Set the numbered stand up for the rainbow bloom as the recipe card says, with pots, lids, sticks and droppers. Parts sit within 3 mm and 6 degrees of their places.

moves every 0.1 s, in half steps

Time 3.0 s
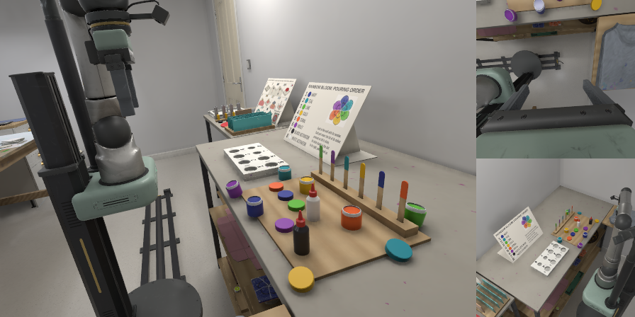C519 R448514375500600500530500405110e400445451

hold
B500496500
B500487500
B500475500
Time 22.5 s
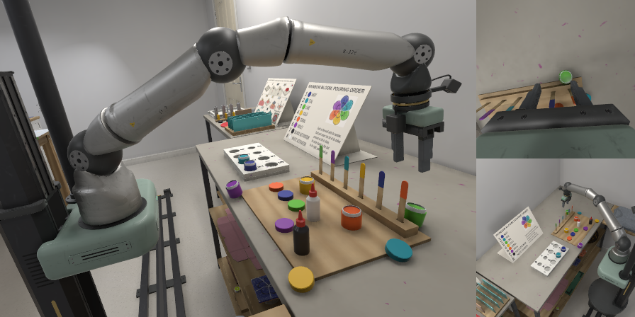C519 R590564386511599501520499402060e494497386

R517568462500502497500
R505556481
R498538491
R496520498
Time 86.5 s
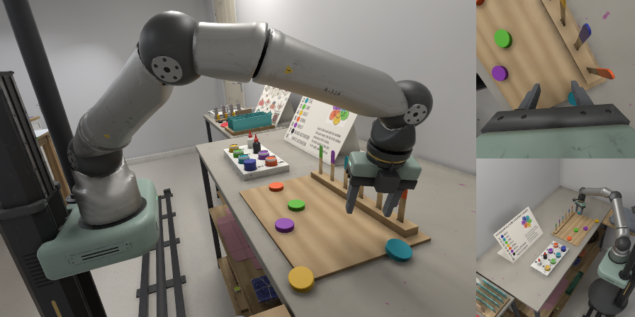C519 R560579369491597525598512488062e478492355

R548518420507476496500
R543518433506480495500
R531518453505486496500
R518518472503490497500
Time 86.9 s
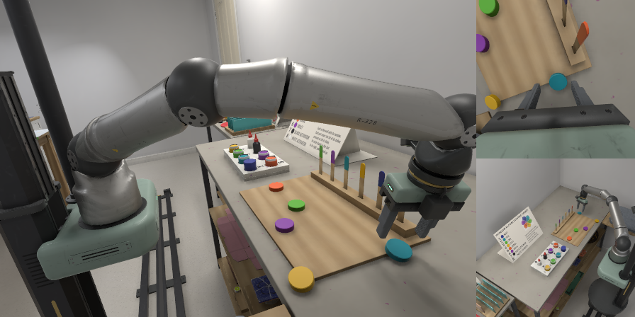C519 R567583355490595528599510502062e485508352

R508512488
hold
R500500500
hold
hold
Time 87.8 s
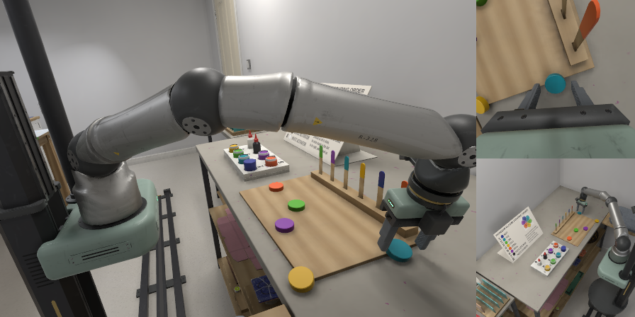C519 R568590356491596528600508503062e486511351

R498518504
R500510503
R500504500
hold
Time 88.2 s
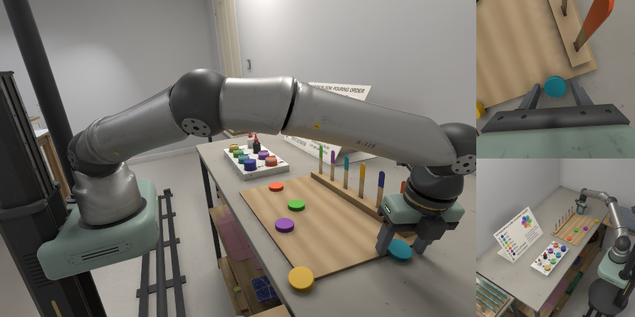C519 R568592357492596528600508502062e486511351

R500500500500500500468
hold
hold
hold
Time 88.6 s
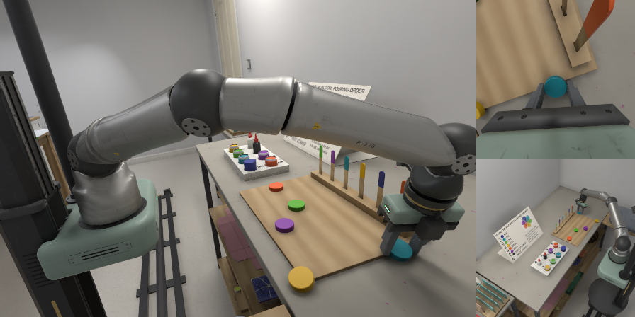C519 R568592357492596528600508502044e486511351

hold
hold
R495474510500502500500
R487448524498506501500e479454497
R472448550494512502500
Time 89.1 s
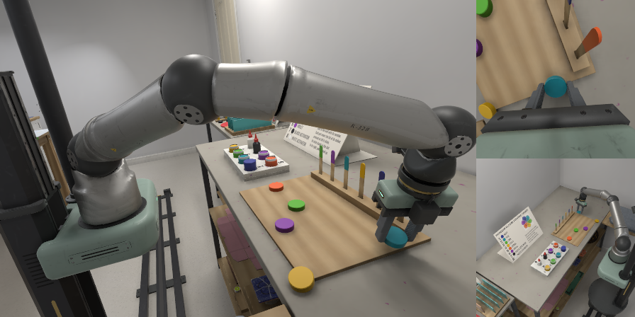C519 R566585361492596527600508499044e484506351

R458466574493518504500
R450480589494522505500
R448488591494524505500
R448494591494524505500
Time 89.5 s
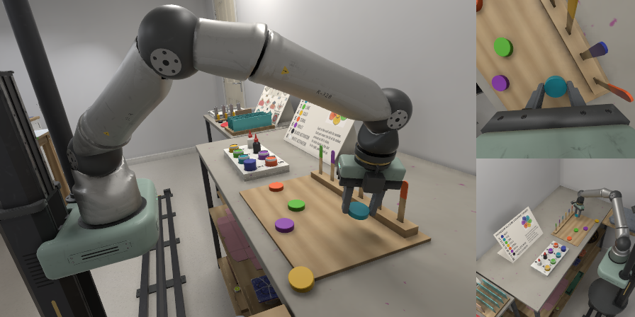C519 R555582380493597522598511481044e478489356

R450494592494522502500
R448492591494522502500
R450492592494524505500
R450492592494524505500
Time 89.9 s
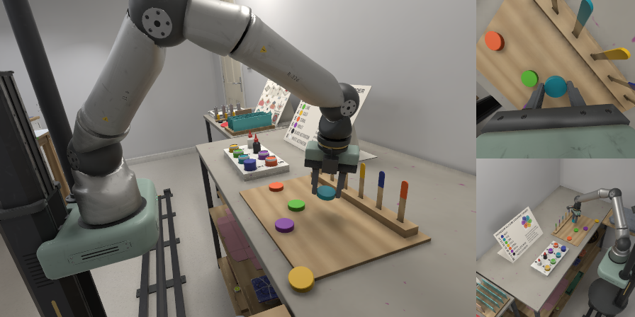C519 R544580401495598519592512463044e473477367

R450494592493522504500e484462553
R448494591494522502500
R448492591494524502500
R450492589494524502500
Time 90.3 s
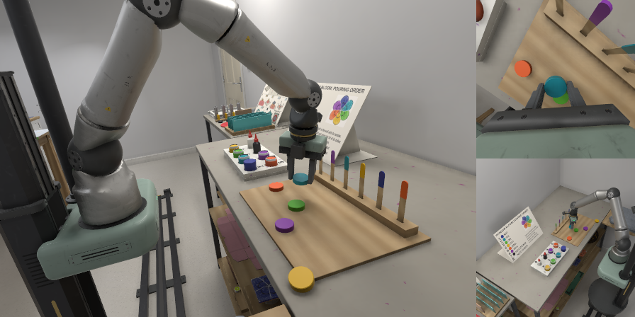C519 R533579421496599514584511447044e470468379

R451494591494524502500
R450494592494524502500
R448492591493524501500
R448492591493522501500
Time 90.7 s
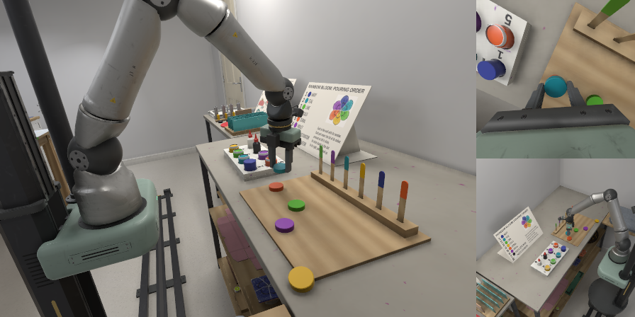C519 R522577441497599510573509432044e466462394

R450492592494522502500
R450494592496524501500
R448494591494524500500
R448492591494524500500
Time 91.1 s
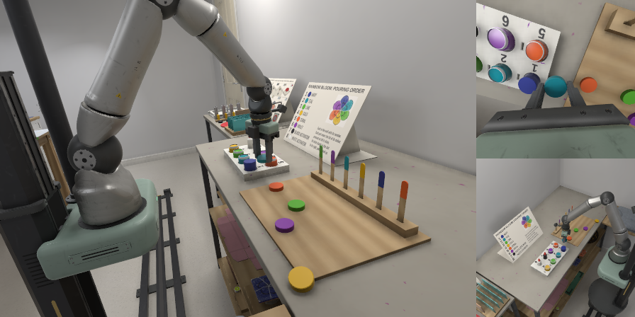C519 R511576462498600506559506420044e462460408

R451492591494524500500e488500554
R450494592494524500500
R451496591494524500500
R455502583494522500500
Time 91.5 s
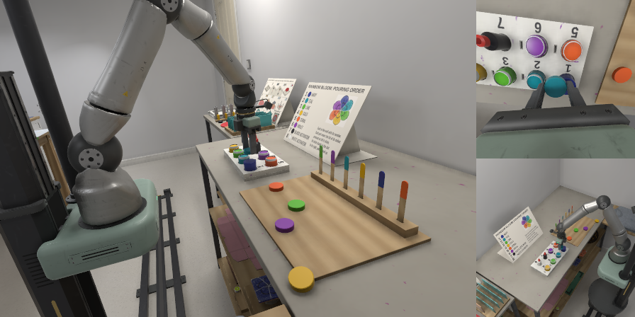C519 R500575482499600502544502410044e460460421

R460510570497518500500
R473520549499512498500
R485524526499506498500
R495516510
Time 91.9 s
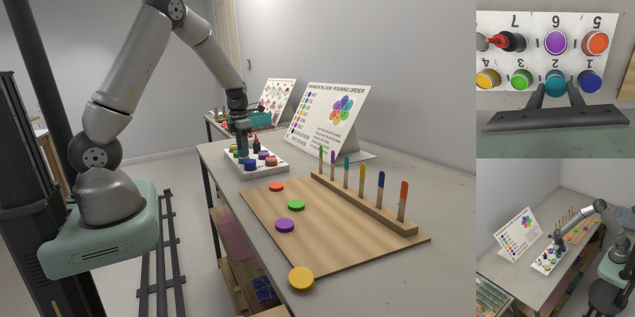C519 R495579491500600500536500407044e459463430

hold
hold
R500500500500502500500
hold
hold
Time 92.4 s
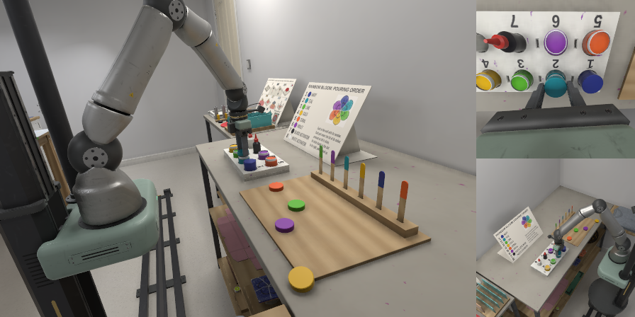C519 R495579491500600500535500406044e460463431

R500510500
R500522500
R500526500
R500522500
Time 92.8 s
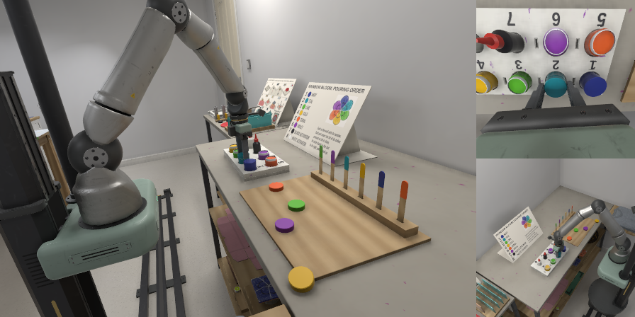C519 R495583491500600500536500407044e461465432

hold
R500512500
hold
hold
R500506500
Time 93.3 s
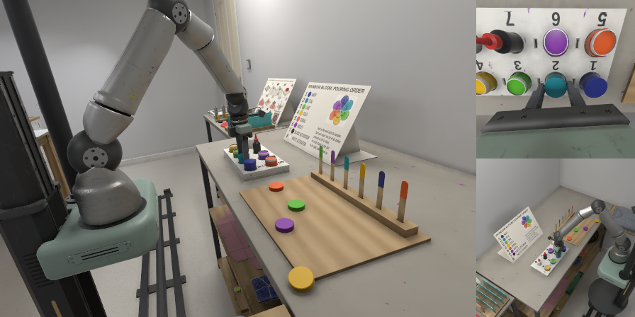C519 R496583491500600500536500407044e461465432

R500502500501500502514
hold
R500500500
hold
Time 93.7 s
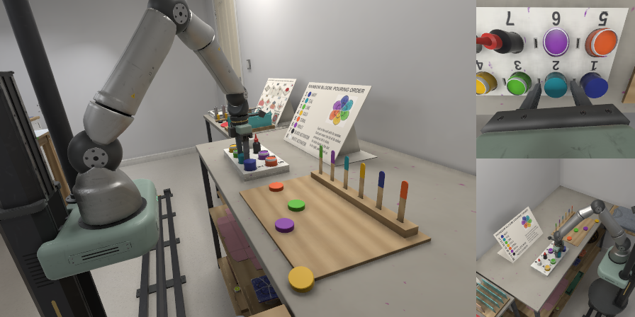C519 R495583491500600500536500407058e461465432

R500494500
R502470496
R504442489500500500504
R513430466
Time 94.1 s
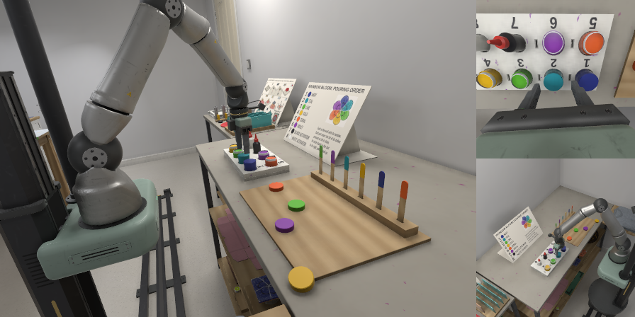C519 R496574489500600500536500407062e459462429

R525436440
R535460418
R538484408
R539504404
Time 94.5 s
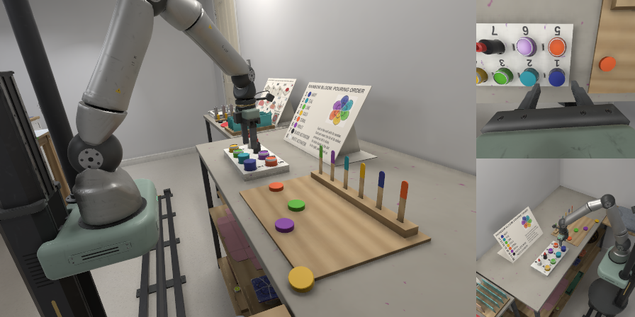C519 R504567471500600501536501407062e453456418

R538514402e505494456
R541518403e511498457
R541520403
R539522404
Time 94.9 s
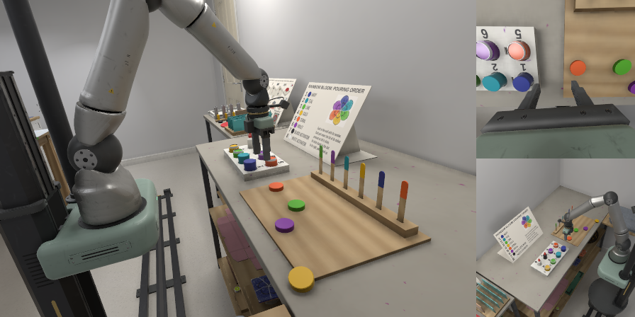C519 R512571449500600501536501407062e455455409

R539522404
R539520404
R539520404
R539522404
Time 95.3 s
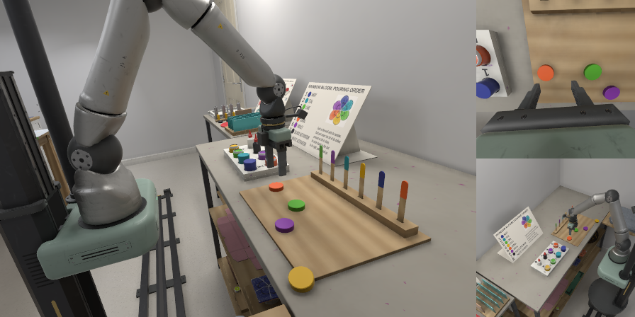C519 R520576428500600501536501407062e458457401

R538522405
R536522412
R531522425
R521522448
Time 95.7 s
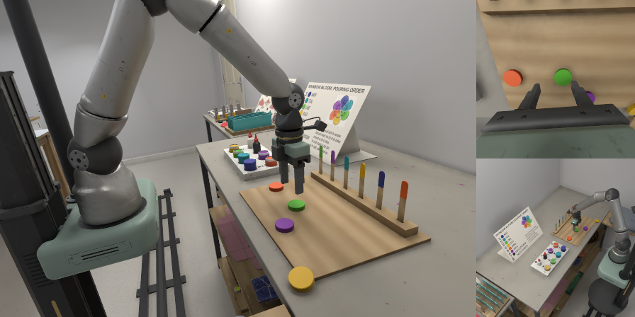C519 R527581410500600501536501407062e463460393

R514520470
R507512486
R502504496
hold
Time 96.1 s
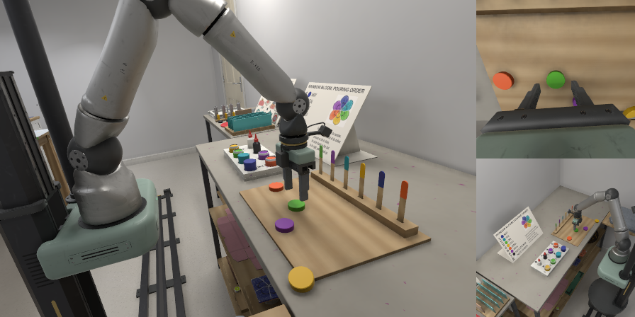C519 R528583407500600500536500407062e465462391

R500500500
hold
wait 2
R500520500e510510494
R500538500e520518493
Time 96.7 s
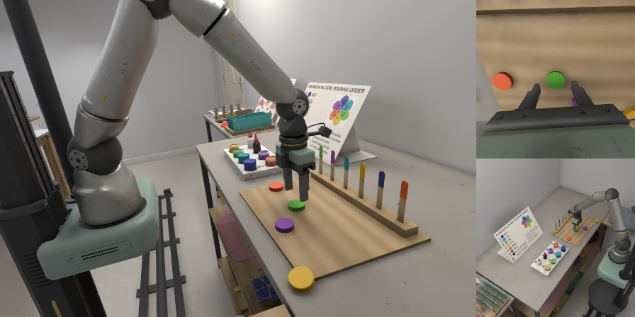C519 R529585407500600500536500407062e466463391

R500540500e521518498
R497530500e516512500
R497518500e510506499
R500510500
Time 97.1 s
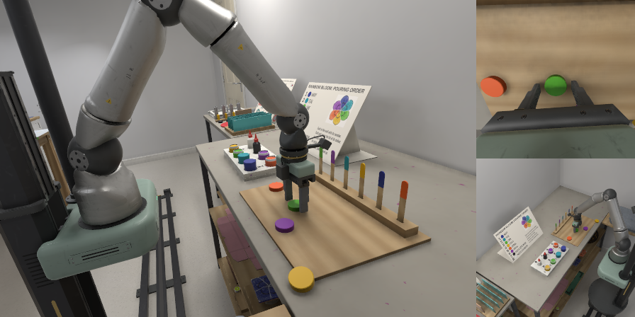C519 R528591407500600500536500407062e470466390

hold
hold
R500500500500500500468
hold
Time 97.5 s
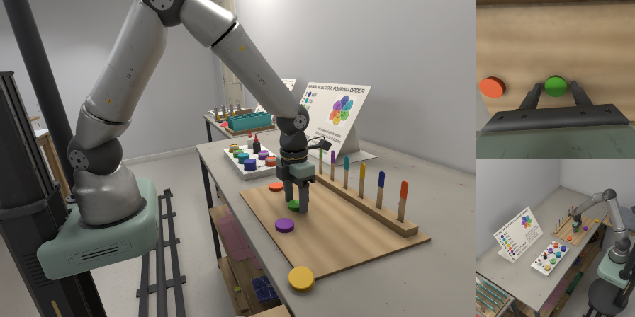C519 R528592407500600500536500407045e470466390

hold
hold
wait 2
R498468507
R493440519
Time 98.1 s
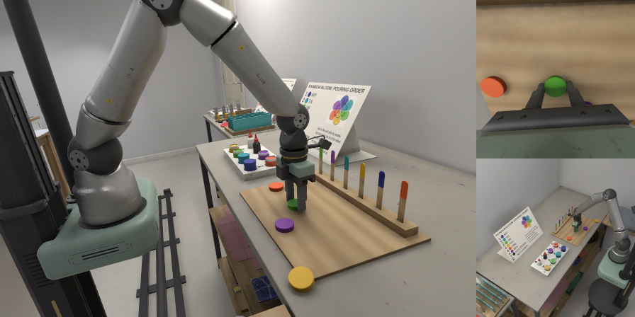C519 R528589407500600500536500407044e469465391

R480434548
R471448577
R464466593
R462482600
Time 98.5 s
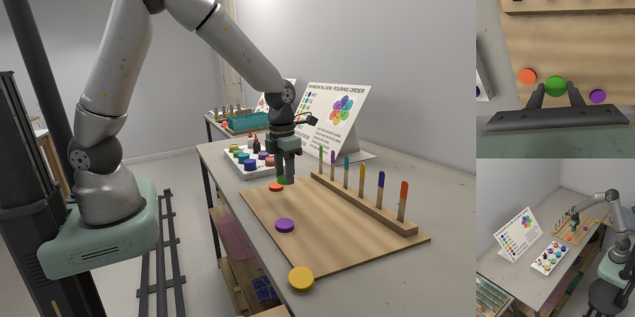C519 R523578422500600500536500407044e460458398

R461492603
R461496603
R460496602
R460496602
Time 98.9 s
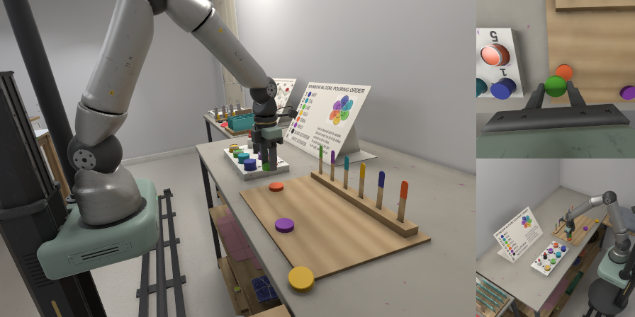C519 R514576445500600500536500407044e458457408

R460494604e499504540
R461496603
R460496602
R460496604
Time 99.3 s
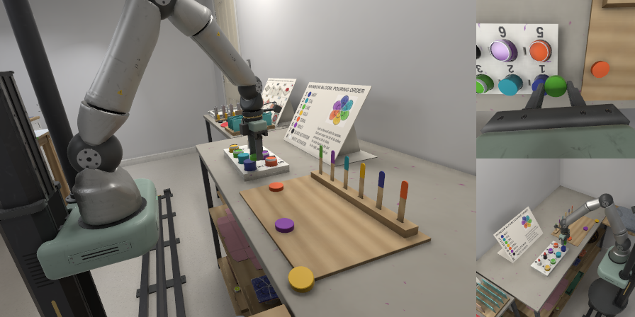C519 R506575468500600500535500407044e458458418

R460494604
R461496603
R461496603
R462498600
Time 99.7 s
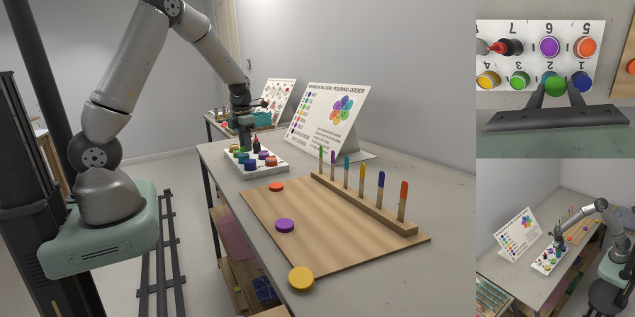C519 R497574491500600500535500407044e459462430

R464502593
R467512582
R480522556e510526536
R489524530e512520521
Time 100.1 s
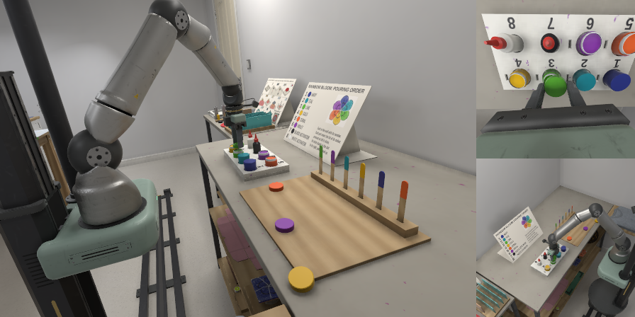C519 R491577509500600500536500407044e460468440

R496516511
hold
hold
hold
hold
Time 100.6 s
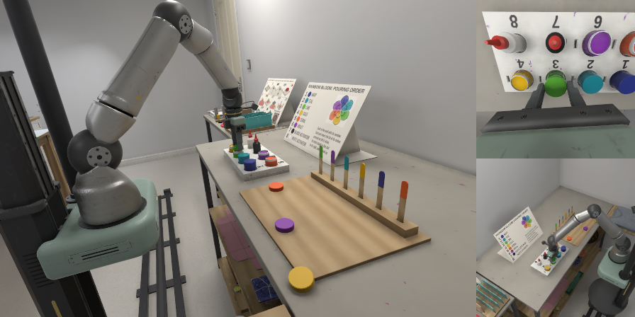C519 R490579510500600500536500407044e460469442

R500510500
R500522500
R500526500
R500522500
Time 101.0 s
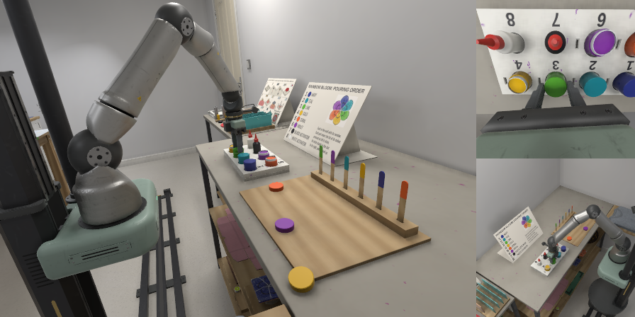C519 R490582510500600500536500407044e461470443

R500514500
hold
hold
R501508502
R501502502500500500514
